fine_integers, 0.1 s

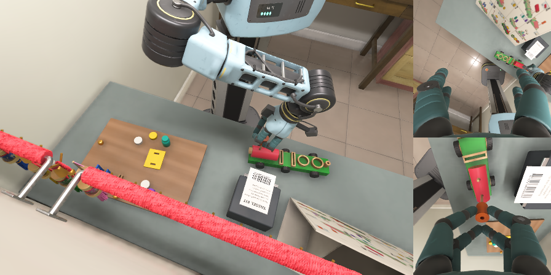R 413 -124 911, -15 -23 -96, 83 -55 1, 15, tips 19 -15 131, 19 16 131, -19 5 128, -19 -6 128. L 539 207 1262, 0 0 -100, 0 -100 0, 112, tips 19 66 131, 19 -66 131, -19 -66 131, -19 66 131. Base. Camera 694 -369 1463, -49 14 -86, 23 97 3
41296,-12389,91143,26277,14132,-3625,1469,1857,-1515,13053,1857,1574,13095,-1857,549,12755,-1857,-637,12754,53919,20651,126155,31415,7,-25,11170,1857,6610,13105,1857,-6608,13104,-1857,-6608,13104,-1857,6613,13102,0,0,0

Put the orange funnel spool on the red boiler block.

41389,-12228,90188,26280,14125,-3594,52,1857,-359,12663,1857,-214,12387,-1857,-130,12377,-1857,159,12386,53942,20678,126140,31425,8,-28,11170,1857,6610,13105,1857,-6608,13104,-1857,-6608,13104,-1857,6613,13102,-12,11,-1
